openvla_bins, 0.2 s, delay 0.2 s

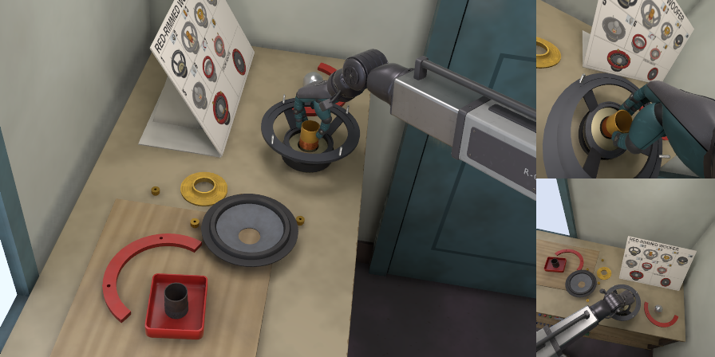R 91 -114 1522, -5 73 68, -67 -53 52, 36, tips 15 19 122, 24 70 123, 6 69 123, -8 28 64, -17 31 57. Base. Camera 1059, 7 -72 -70

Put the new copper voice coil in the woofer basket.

127 130 129 128 128 128 57 128 128 128 128 128 128 128 128 128 128 128 128 128 128 128 128 128 128
